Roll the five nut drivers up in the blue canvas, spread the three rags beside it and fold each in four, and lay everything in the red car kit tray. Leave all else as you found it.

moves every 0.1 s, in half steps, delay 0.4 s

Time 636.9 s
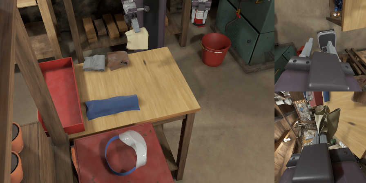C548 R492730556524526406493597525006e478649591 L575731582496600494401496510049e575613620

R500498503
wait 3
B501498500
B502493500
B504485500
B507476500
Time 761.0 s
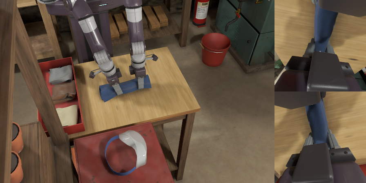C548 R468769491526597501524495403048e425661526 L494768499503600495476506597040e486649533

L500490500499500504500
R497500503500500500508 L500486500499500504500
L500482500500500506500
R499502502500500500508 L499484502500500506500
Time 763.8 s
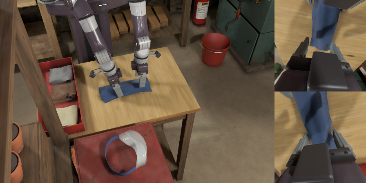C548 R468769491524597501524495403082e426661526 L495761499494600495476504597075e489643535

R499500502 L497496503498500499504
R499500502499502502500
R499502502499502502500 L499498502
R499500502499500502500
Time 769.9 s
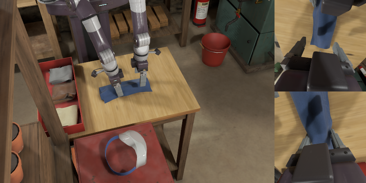C548 R468771491518598499524495403066e428662527 L495758499495600493476506597094e489640537

hold
R499498502500500500497
hold
R499498502500500500497
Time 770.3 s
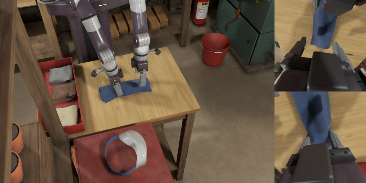C548 R468771491518598499524495403060e428662527 L495758499495600493476506597094e489640537

hold
R499498502500500500497
hold
hold
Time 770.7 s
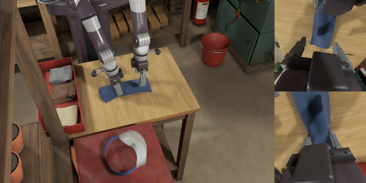C548 R468771491518598499524495403055e428662527 L495758499495600493476506597094e489640537

hold
hold
hold
hold
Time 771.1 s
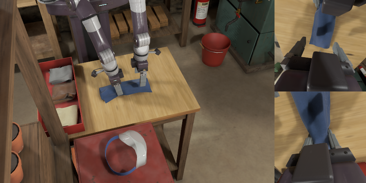C548 R468771491518598499524495403050e428662527 L495758499495600493476506597094e489640537

B499501500
B499503500
B498504500
B497505500
B496506500
R497498503498500499497 B496508500
R497498503500500500496 B496508500
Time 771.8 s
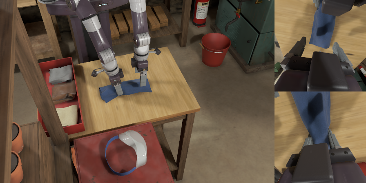C548 R468771491518598499524495403050e428662528 L495758499495600493476506597094e489640537

R499498502500500500508 B496508500
B495509500
B495510500
B495509500
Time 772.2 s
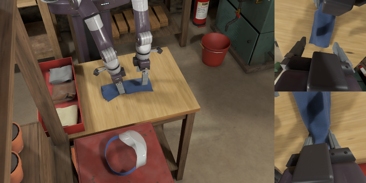C548 R470771494518598499524494403049e431662530 L498758502495600493476506597094e491640539

B495509500
B495509500
B496508500
B497507500
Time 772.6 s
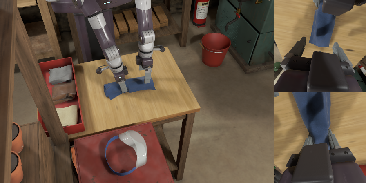C548 R474771496518598499524494403049e434662532 L501758505495600493476506597094e495640542

B497506500
B497504500
B498503500
B499502500
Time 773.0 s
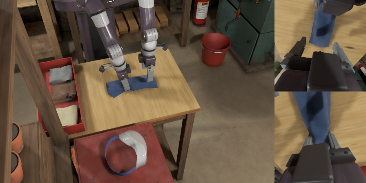C548 R477771499518598499524494403049e437662535 L504758507495600493476506597094e498640545

hold
B499501500
B499502500
B498504500
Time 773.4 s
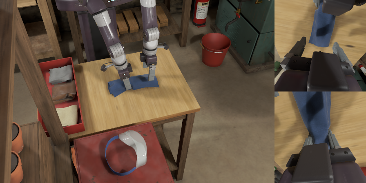C548 R478771501518598499524494403049e439662537 L505758509495600493476506597094e500640546

B498505500
B497506500
B496506500
B496507500
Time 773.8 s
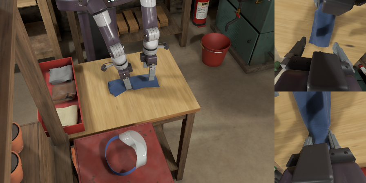C548 R479771501518598499524494403049e439662537 L506758509495600493476506597094e500640547

B496508500
B495509499
B495509499
B495510500
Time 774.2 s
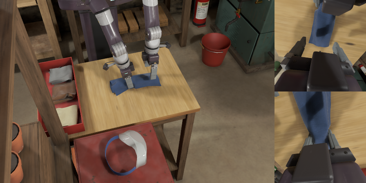C548 R481771503518598499524494403049e441662539 L508758511495600493476506597094e502640549

B495509500
B496508500
B496508500
B496508500
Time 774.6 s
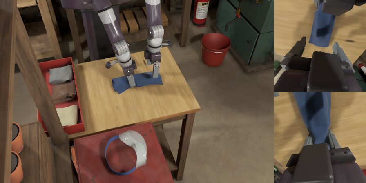C548 R484771506518598499524494403049e444662542 L511758514495600493476506597094e505640551

B497506500
B497505500
B498504500
hold
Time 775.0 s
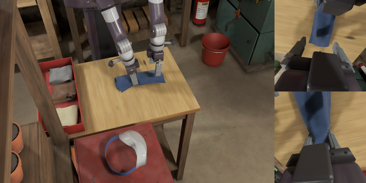C548 R487771509518598499524494403049e447662545 L514758517495600493476506597094e508640554

R499498502 B499501500
hold
B499502500
B498504500
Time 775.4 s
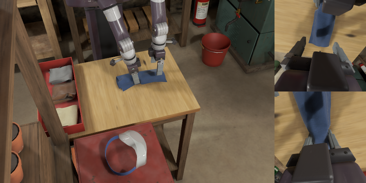C548 R489771510518598499524494403049e449662547 L516758518495600493476506597094e510640556

B497506500
B497507500
L500498503 B496507500
B495508500
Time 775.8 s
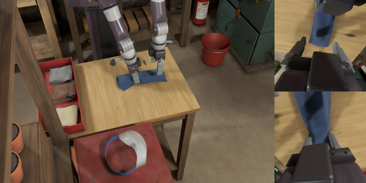C548 R489771511518598499524494403049e450662547 L516758519495600493476506597094e511640556

B495509500
B496509500
B496508500
B496508500
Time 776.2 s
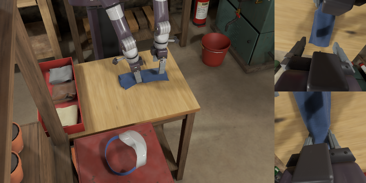C548 R492771513518598499524494403049e452662549 L519758521495600493476506597094e513640558

B496507500
B496506500
B497505500
hold
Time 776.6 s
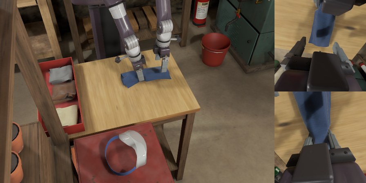C548 R495771516518598499524494403049e455662552 L522758524495600493476506597094e516640561

B500501500
hold
hold
hold
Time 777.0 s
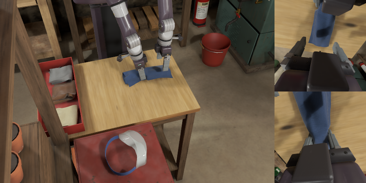C548 R497771518518598499524494403049e457662554 L524758526495600493476506597094e518640563

hold
hold
B500501500
B500503500
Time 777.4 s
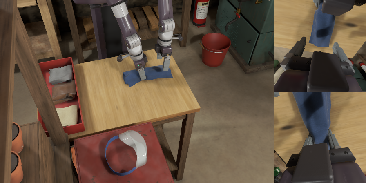C548 R497771518518598499524495403049e458662554 L524758526495600493476506597094e519640563

B500505500
B500506500
B500507500
B500508500
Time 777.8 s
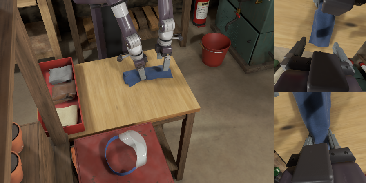C548 R497771518518598499524494403049e458662554 L524758526495600493476506597094e519640563

B500509500
B500510500
B500510501
B500510501
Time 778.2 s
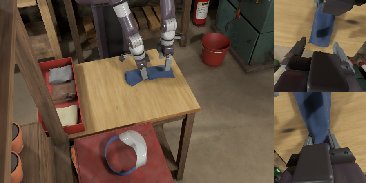C548 R500771518518598499524494403049e460662555 L527758526495600493476506597094e521640564

B500510500
B500510500
B500510500
B500509500
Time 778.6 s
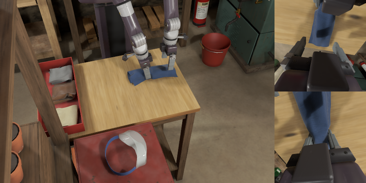C548 R504771519518598499524494403049e464662556 L531758528495600493476506597094e525640565

B500508500
B500507500
B500506500
B500504500
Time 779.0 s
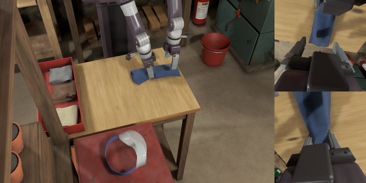C548 R508771520518598499524494403049e468662557 L536758529495600493476506597094e529640566

hold
B500501500
hold
B500502500
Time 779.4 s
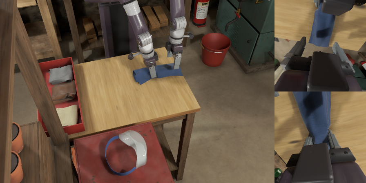C548 R511771521518598499524494403049e471662557 L538758529495600493476506597094e532640567

B500504500
B500506500
B500507500
B500508500
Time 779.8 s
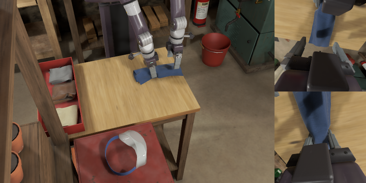C548 R512771521518598499524494403049e472662558 L539758529495600493476506597094e533640567

B500509500
B500509501
B500510501
B500511500
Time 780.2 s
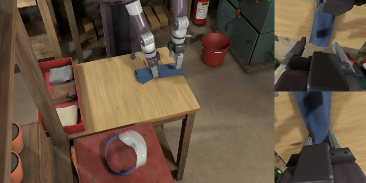C548 R514771522518598499524494403049e474662558 L541758530495600493476506597094e535640567

B500511500
B500510500
B500509500
B500509500
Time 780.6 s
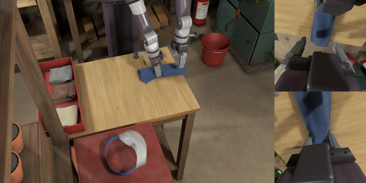C548 R518771523518598499524494403049e478662559 L545758531495600493476506597094e539640568

B500508500
B500507500
B500505500
B500504500
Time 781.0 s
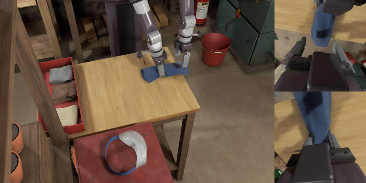C548 R523771524518598499524494403049e482662560 L550758532495600493476506597094e543640569

hold
B500501500
B500502500
B500505500
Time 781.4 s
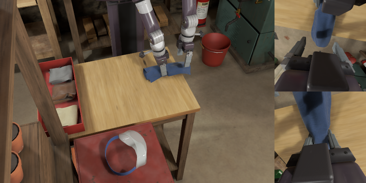C548 R525771525518598499524494403049e485662561 L552758533495600493476506597094e546640570

B500507500
B500508500
B500506501
hold
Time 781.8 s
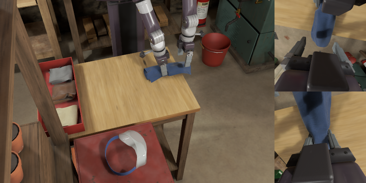C548 R526771525518598499524494403049e486662561 L553758533495600493476506597094e547640570

hold
hold
hold
hold
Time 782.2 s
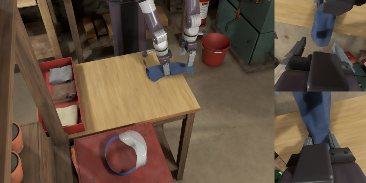C548 R529771526518598499524494403049e489662562 L556758534495600493476506597094e550640571

hold
R507498504 L506498502
R516498506 L512498505
R522498508 L516498506
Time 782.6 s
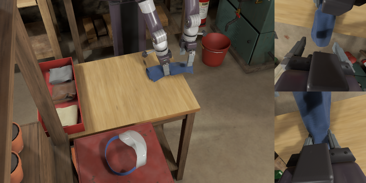C548 R529771525518598499524494403049e489662562 L556758534495600493476506597094e550640571

R523498509 L516498506
R519498506 L513498506
R513498503501500498516 L509498505500502500500
R507496504 L503498503
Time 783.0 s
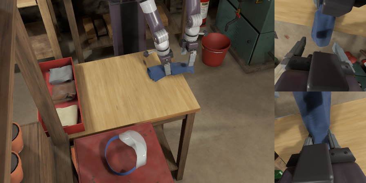C548 R531771526518598499524495403049e490663562 L558758534495600493476506597094e551640571

R500496503498500499522 L499502502
L497504500
R499498502500500500508 L496508502
L496510502
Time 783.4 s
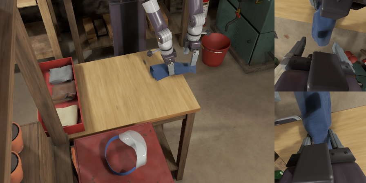C548 R535771527518598499524495403065e492664563 L561758535494600493476506597094e553640572

R497498500 L496512502
R491498498 L493514499
R486496498 L487518500
R477496496 L481522497
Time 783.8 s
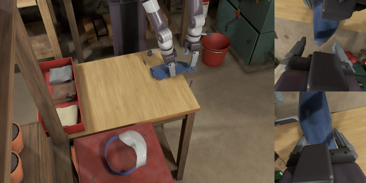C548 R535771527518598499524495403090e492664564 L560760535495600493476505597094e553641572

R473498495 L480524496
R471500497 L481526497
R477498496 L484528497
R484498500 L487528500
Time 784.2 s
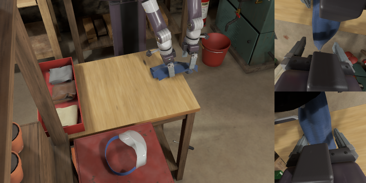C548 R534770527518598499524495403090e492664563 L559764534495600493476505597094e553645571

R490498499 L492526501
R493496499 L494528500
R493498499 L494528500
R494498500 L496526502
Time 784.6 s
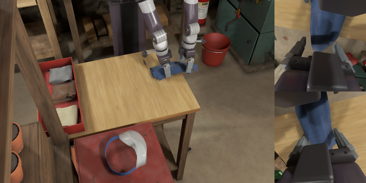C548 R529771525518598499524495403090e489662562 L555770533495600493476505597094e550650569

R494498500 L496524502
L497518500
L497510500
L499504502
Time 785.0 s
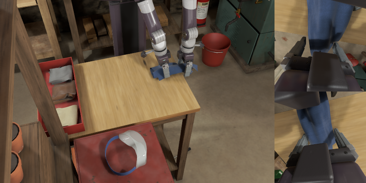C548 R527771525518598499524495403090e488661561 L554776533495600493476505597094e550656568

hold
L499498502
hold
R499498502500500500497 L499498502500500500497
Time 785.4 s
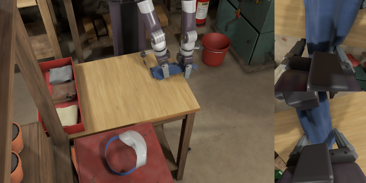C548 R527771525518598499524495403090e488661561 L554780533495600493476505597094e550661567

hold
R497498503500500500497 L499498502500500500497
hold
R497498503500500500497 L497498500500500500497
hold
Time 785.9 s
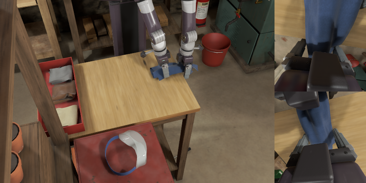C548 R527771525518598499524495403087e488661561 L554780533495600493476505597091e550661567

R499498502498500499497 L499498502500500500497
L500498500
R496498505500500500497 L498496499500500500497
hold
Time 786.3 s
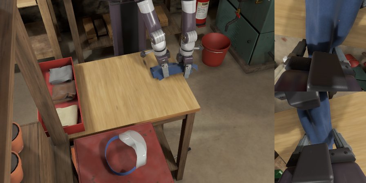C548 R527771525518598499524495403081e488661561 L554780533494600493476505597085e550661567

R496498505500500500497 L498498499498500499497
hold
R497500503500500500497 L499498502500500500497
L499498502
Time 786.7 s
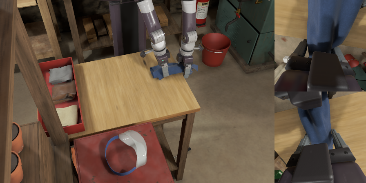C548 R527771525518598499524494403075e488661561 L554780532494600493476505597079e550661567

R499498502500500500497 L500498500500500500497
hold
R499498502500500500497 L499498502500500500497
hold
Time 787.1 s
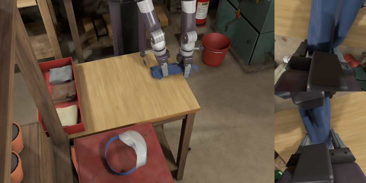C548 R526771526518598499524494403069e488661561 L554780532494600493476505597073e549661567

L497498503500500500497
hold
L499498502500500500497
hold
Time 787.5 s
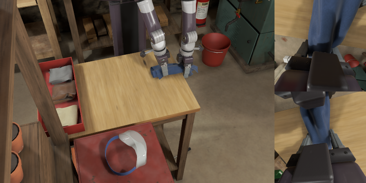C548 R526771526518598499524495403063e488661561 L554780532494600493476505597067e549661567

L499498502500500500497
hold
L499498502500500500497
hold
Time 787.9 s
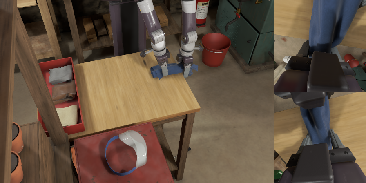C548 R526771526518598499524495403063e488661561 L554780532494600493476505597061e549661567

L499498502498500499497
hold
L499496502500500500497
hold
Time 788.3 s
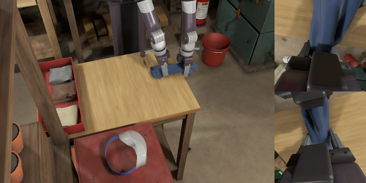C548 R526771526518598499524495403063e488661561 L554780532494600493476505597055e550661567

L499498502
R499498502500500500497 L499498502500500500497
hold
R499498502500500500497
